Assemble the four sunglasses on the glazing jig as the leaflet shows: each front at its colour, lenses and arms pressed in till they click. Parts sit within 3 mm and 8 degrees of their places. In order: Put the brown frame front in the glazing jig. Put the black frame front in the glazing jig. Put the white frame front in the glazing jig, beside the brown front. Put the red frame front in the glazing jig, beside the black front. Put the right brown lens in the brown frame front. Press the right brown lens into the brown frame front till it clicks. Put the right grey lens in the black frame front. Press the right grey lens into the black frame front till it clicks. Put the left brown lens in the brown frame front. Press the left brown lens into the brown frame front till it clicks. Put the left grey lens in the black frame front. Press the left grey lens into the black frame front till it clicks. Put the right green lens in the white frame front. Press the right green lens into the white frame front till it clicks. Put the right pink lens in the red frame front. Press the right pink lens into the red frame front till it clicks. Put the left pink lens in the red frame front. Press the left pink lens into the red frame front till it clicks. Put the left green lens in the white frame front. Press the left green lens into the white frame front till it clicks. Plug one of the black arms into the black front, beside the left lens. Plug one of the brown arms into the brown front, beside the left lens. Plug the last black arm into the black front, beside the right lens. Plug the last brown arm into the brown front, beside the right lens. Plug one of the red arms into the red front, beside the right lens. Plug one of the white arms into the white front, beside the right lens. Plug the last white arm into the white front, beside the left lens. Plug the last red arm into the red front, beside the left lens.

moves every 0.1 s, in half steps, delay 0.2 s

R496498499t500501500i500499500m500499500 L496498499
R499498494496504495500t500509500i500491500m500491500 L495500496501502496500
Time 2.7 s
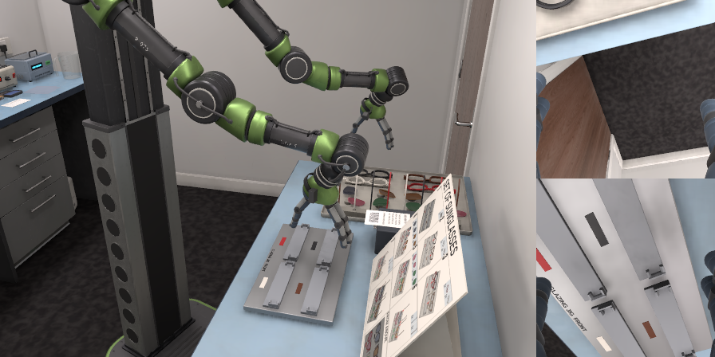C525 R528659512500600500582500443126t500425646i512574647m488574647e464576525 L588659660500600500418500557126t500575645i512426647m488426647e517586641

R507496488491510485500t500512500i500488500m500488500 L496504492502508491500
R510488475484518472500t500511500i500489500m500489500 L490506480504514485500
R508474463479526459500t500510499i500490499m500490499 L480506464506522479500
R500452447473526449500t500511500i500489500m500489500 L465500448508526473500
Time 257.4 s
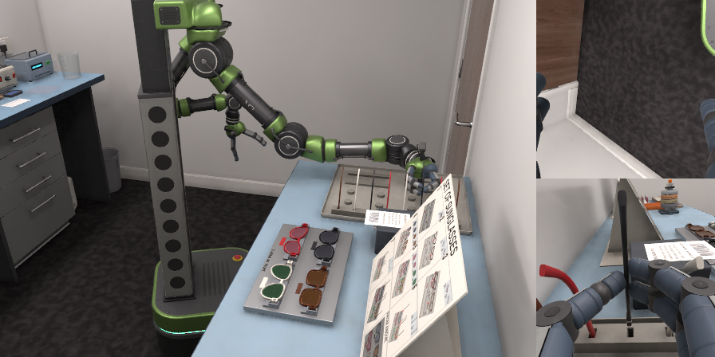C525 R605654558477508403403499523000t500492645i512509647m488508647e516648636 L476709759553585491416553508126t500575645i512426647m488426647e375652756

R521472561496492489500
R532454570492482481500
R545430560487464465500
R550410541483450454500
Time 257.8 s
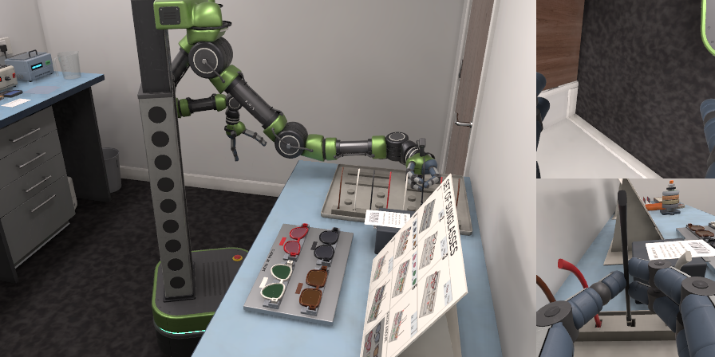C525 R608651565481507402402503519000t500492645i512509647m488508647e516649639 L476709759553585491416553508126t500575645i512426647m488426647e375652756

R542394515479436446500
R526388492477432447500
R507402478479438459500
R491422473484450472500
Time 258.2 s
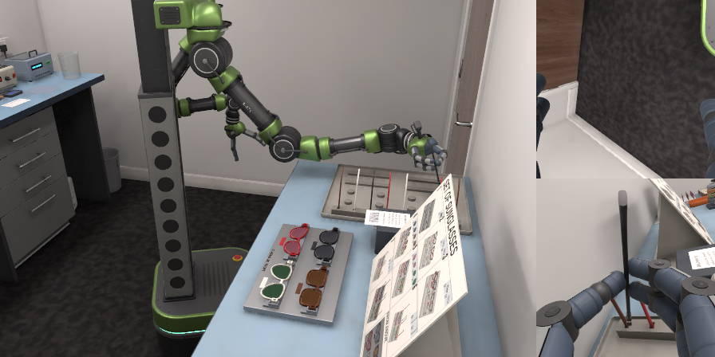C525 R616636569512498401405530488000t500493645i512509647m488508647e509655640 L476709759553585491416553508126t500575645i512426647m488426647e375652756

R482438471486460482500
R479442471488464486500
R474442468489464489500
R453432453489452494500t500509496i500492497m500491496
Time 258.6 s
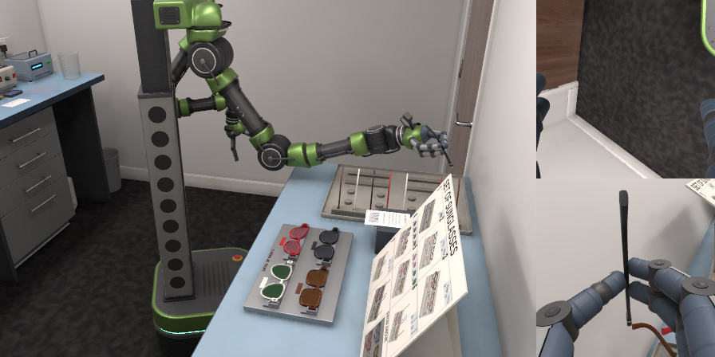C525 R615624565536487408417540462000t500493645i512509647m488508647e501659636 L476709759553585491416553508126t500575645i512426647m488426647e375652755

R424426439489440504500
R388446429489434517500
R364480428490438530500
R351518438490446533500
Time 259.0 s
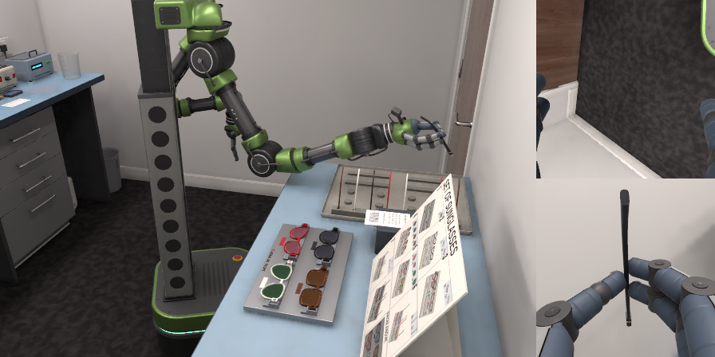C525 R607613556561482423432538437000t500492645i512509647m488508647e492663628 L476709759553585491416553508126t500575645i512426647m488426647e375652755

R351544448487454533500
R352564459488462531500
R353570465487468530500
R352574472488472529500
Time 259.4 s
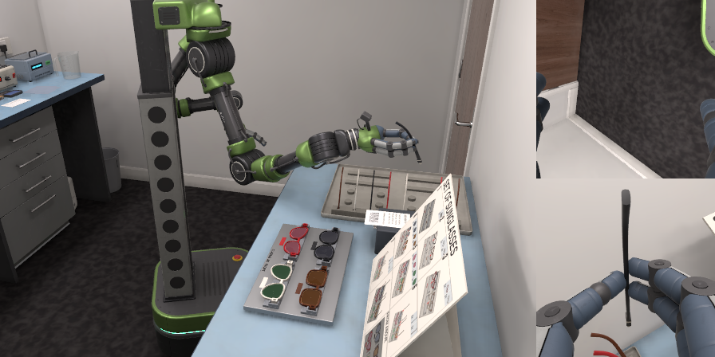C525 R584619548582491444446522419000t500492645i512509647m488508647e478666622 L475709759553585491416553508126t500575645i512426647m488426647e375652755

R354576476489474527500
R356576480491478528500
R357578483491480528500
R356576487491482528500
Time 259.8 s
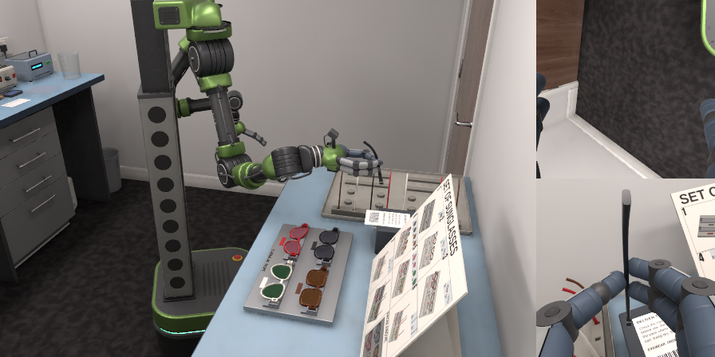C525 R561632544590502456457509410000t500492645i512509647m488508647e468668621 L475709759553585491416553508126t500575645i512426647m488426647e375652755

R360576488491484528500
R399568488493488525500
R445556483495490519500
R492540481
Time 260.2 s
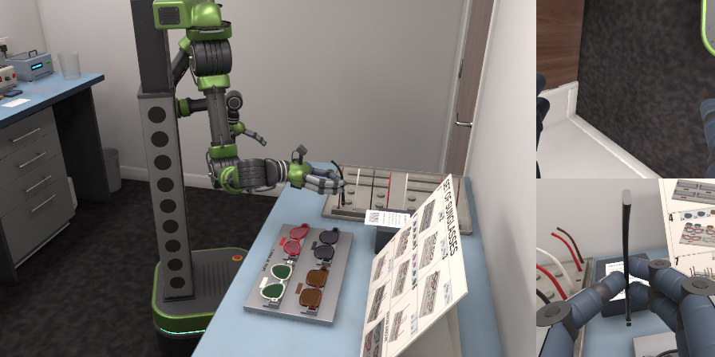C525 R540644542592514464464499407000t500492645i512509647m488508647e460669622 L475709759553584491416553508126t500575645i512426647m488426647e375652755

R519526482
R523514490
R516506495
hold
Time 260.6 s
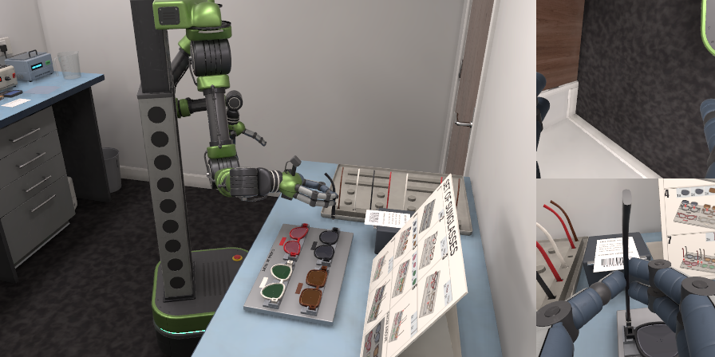C525 R540650539593518467467496406000t500492645i512509647m488508647e461668619 L475709759553584491416553508126t500575645i512426647m488426647e375652755

hold
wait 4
R499498504
hold
hold
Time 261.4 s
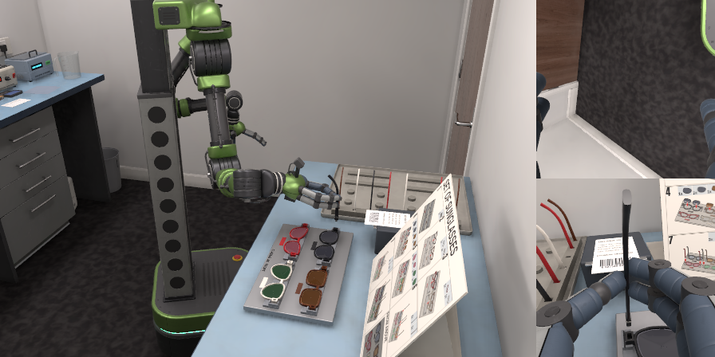C525 R541650538592518467467496406000t500492645i512509647m488508647e461668619 L475709759553584491416553508126t500575645i512426647m488426647e375652755

hold
R500512503499502502500
R500522503499504502500
R500530503497504500500t500508497i500491496
R499530504497504500500
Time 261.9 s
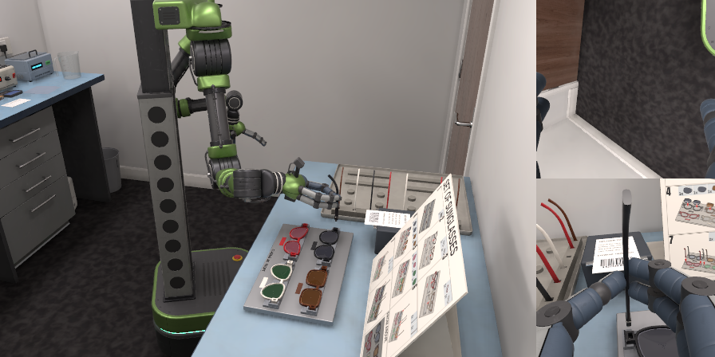C525 R541651539592519466466496406000t500492645i512509647m488508647e461669620 L475709759553584491416553508126t500575645i512426647m488426647e375652755

R499526502
R499520502
R499512502
hold
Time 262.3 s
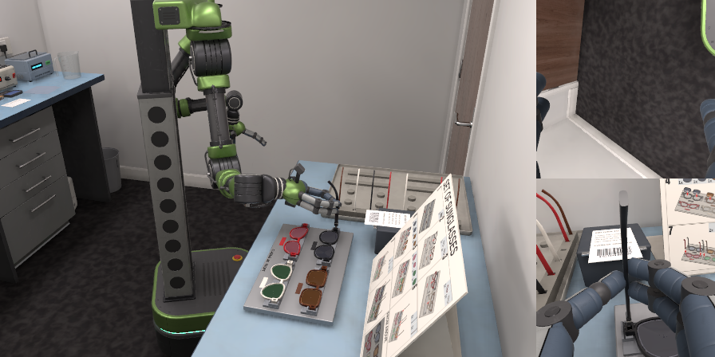C525 R541656539592518464464495407000t500492646i512509646m488508647e461670622 L475709759553584491416553508126t500575645i512426647m488426647e375652755

hold
hold
Rt500515492i500487494m500486493
Rt500524486i500480490m500479489
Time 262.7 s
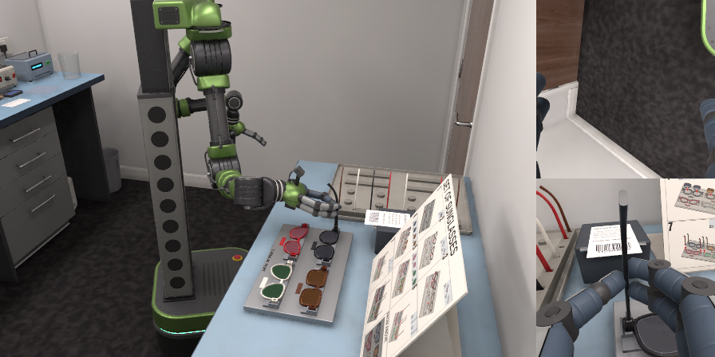C525 R541657539591518464464495407000t500492646i512509646m488508647e461670622 L475709759553584491416553508126t500575645i512426647m488426647e375652755

R499508502t500525485i500479489m500477488
R499514502
R499520502m500477487
R502526501
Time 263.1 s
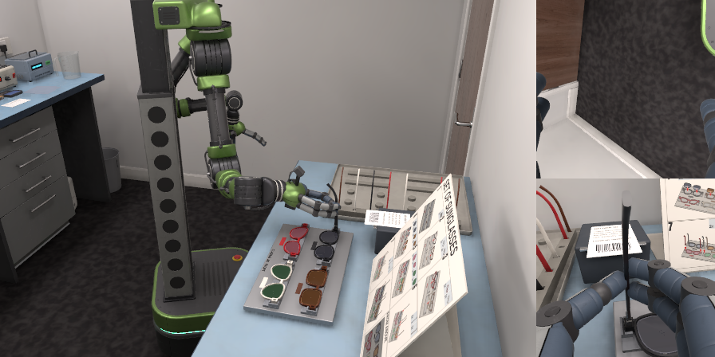C525 R541657539592518464464494407000t500493645i512508646m488508647e460670622 L475709759553584491416553508126t500575645i512426647m488426647e375652755

R502532501
R503538500t500525484m500479489
R503538500
R502534497
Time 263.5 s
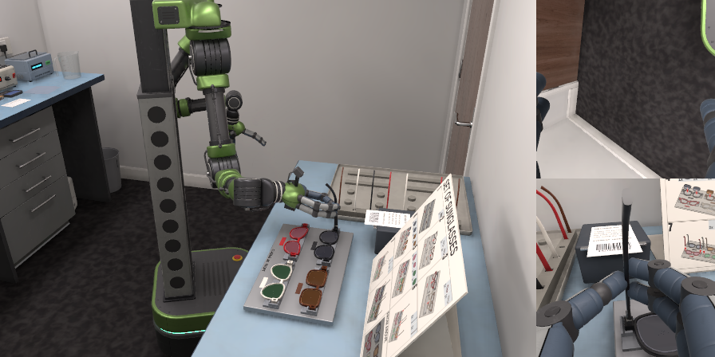C525 R540658539592516464464494407000t500494645i512508646m488508646e460670623 L475709760553584491416554508126t500575645i512426647m488426647e375652755

R502524497
R502500497
R500498500
hold
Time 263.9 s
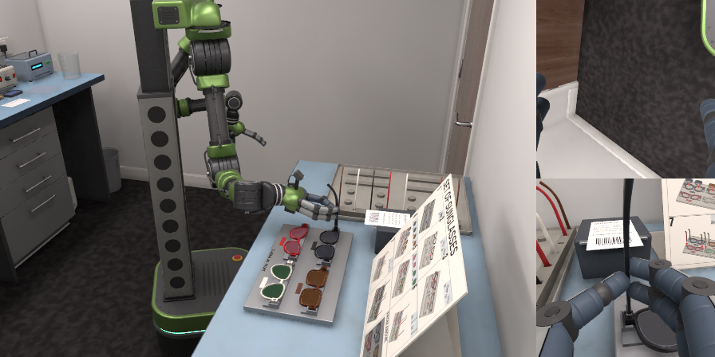C525 R541660539592517464464494407000t500495644i512509647m488508647e460670623 L475709759553584491416553508126t500575645i512426647m488426647e375652755

hold
hold
Rt500518490i500483492m500483492
Rt500506497i500494498m500494498
Rt500499500i500501500m500501500
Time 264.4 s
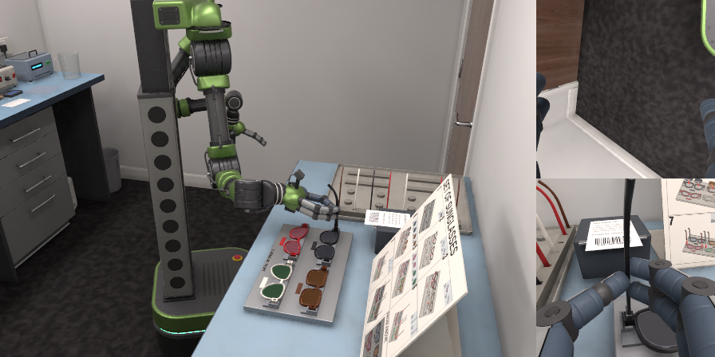C525 R540660539591518464464495407000t500493644i512511647m488510647e460670623 L475709759553584491416553508126t500575645i512426647m488426647e375652755

Rt500498500i500502500m500502500
Rt500497500i500503500m500503500
Rt500497500i500504500m500504500
Rt500493501i500504500m500505500
Ri500502500
Rm500502500
hold
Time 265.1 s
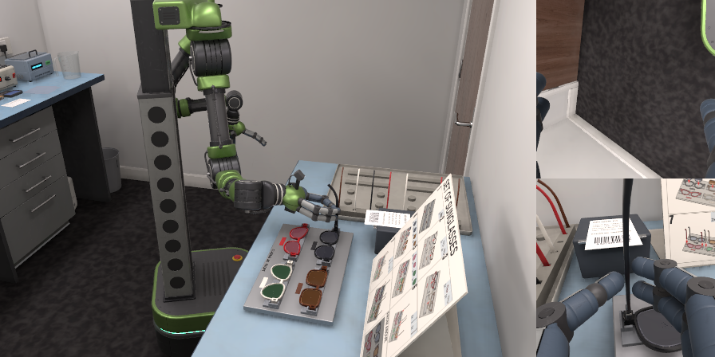C525 R541660539591519464464495407010t500487645i512515647m488514647e460670623 L475709759553585491416553508126t500575645i512426647m488426647e375652755

Rt500499500i500500499
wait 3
R498498503
R488494506
R474492510
R461490518
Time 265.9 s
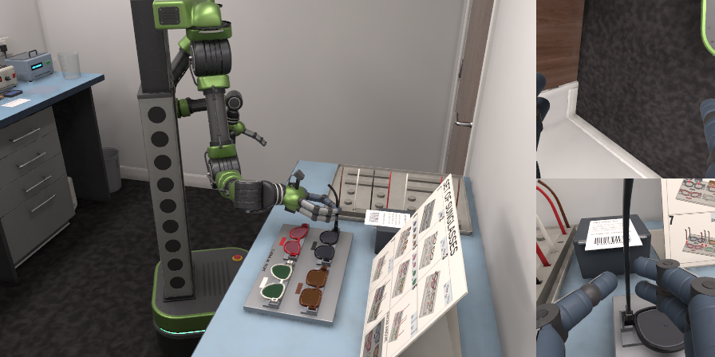C525 R541660539591518464464495407014t500484645i512515646m488515647e460670623 L475709759553584491416553508126t500575645i512426647m488426647e375652755

R453490522
R458486528500502497500
R472480534500504490500
R505466549503512477500
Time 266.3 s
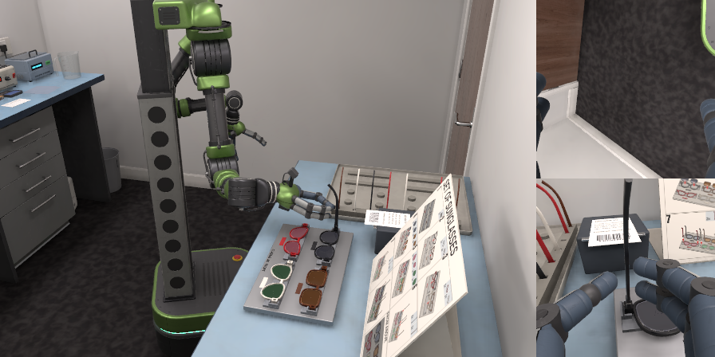C525 R535659541591519464464495407014t500484645i512515646m488515647e458671626 L475709759553584491416553508126t500575645i512426647m488426647e375652756

R541446565504520462500
R577426574505528451500
R599408574505534444500
R614398568507540442500
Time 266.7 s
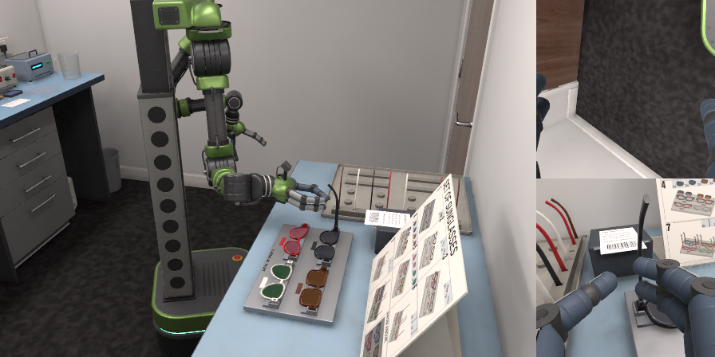C525 R536652549590507457457501410014t500484645i512515646m488515647e456674638 L475709759553584491416553508126t500575645i512426647m488426647e375652756

R621396563508544443500
R626400562510548447500
R632406564514552453500
R640418570518556461500
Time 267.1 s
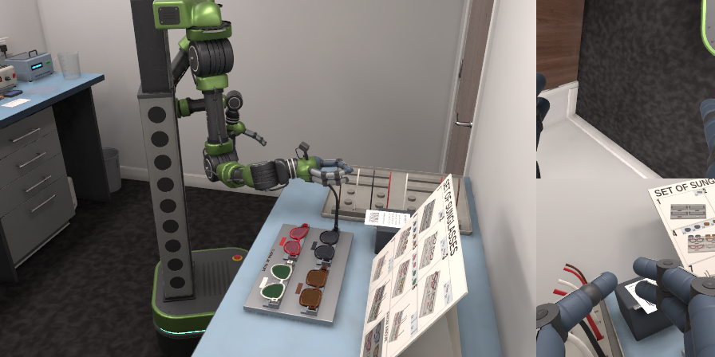C525 R554636558577483439442520421014t500484645i512515646m488515647e455675647 L475709759553584491416553508126t500575645i512426647m488426647e375652756

R644428578520560467500
R641442586524562478500
R635454594527562488500
R634470605532564502500
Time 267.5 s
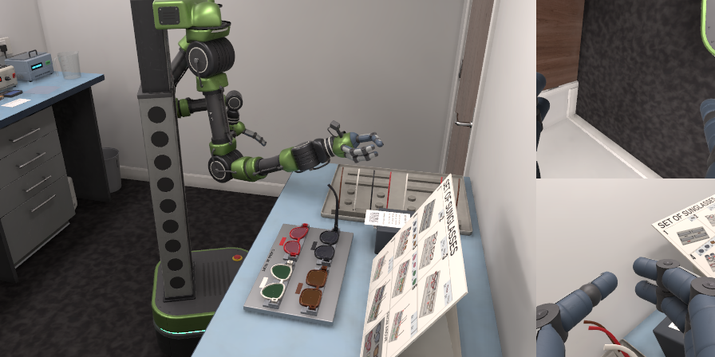C525 R576623568550476417427541445014t500484645i512515646m488515647e468673644 L475709759553584491416553508126t500575645i512426647m488426647e375652756

R632484617535564514500
R627496630532564524500
R618512639529560535500
R604524643524554541500
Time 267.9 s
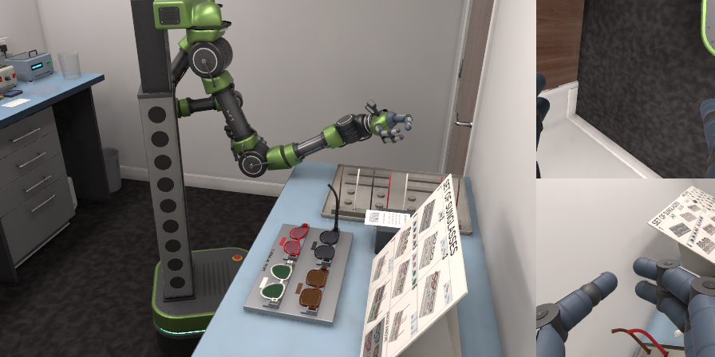C525 R597618583517491402414547481014t500484645i512515646m488515647e498663647 L476709759553585491416553508126t500575645i512426647m488426647e375652756

R591530644520548546500
R577534640517540546500
R563534634517530546500
R547530617517522541500
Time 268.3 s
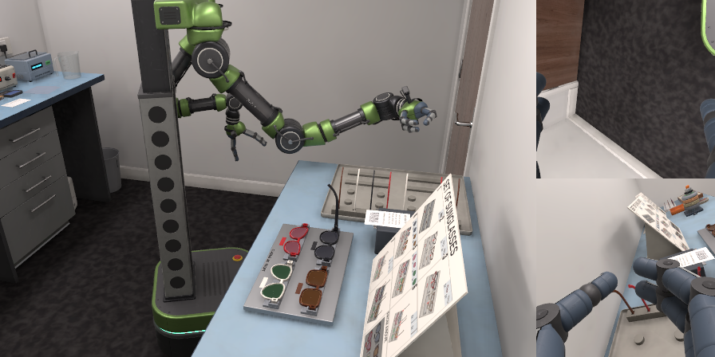C525 R614623605487503401404527513014t500484645i512515646m488515647e523642658 L476709759553585491416553508126t500575645i512426647m488426647e375652756

R530524592514514534500
R516514561510508523500
R506508532
hold
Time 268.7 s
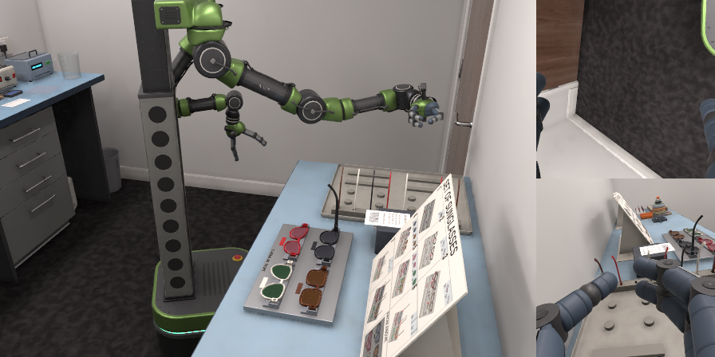C525 R622628624474506404404504526014t500484645i512515646m488515647e535622667 L476709759553585491416553508126t500575645i512426647m488426647e375652756

hold
hold
hold
hold
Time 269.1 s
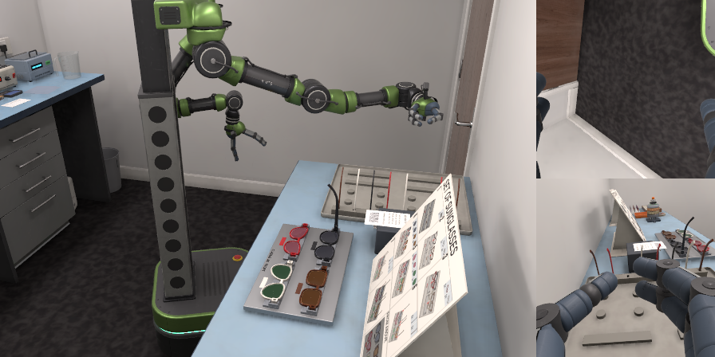C525 R623629626473507404404500527014t500484645i512515646m488515647e536620668 L476709759553585491416553508126t500575645i512426647m488426647e375652755

hold
R497498498
R495498496
hold
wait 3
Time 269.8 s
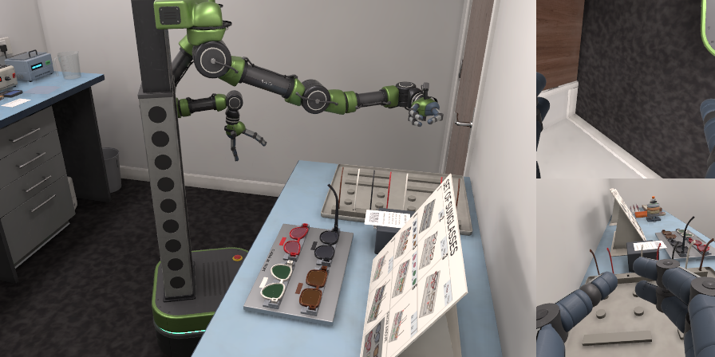C525 R623629626473508404404500527014t500484645i512515646m488515647e536620668 L476709759553585491416553508126t500575645i512426647m488426647e375652755

B500496500
B499486500
B498471500
B497457500
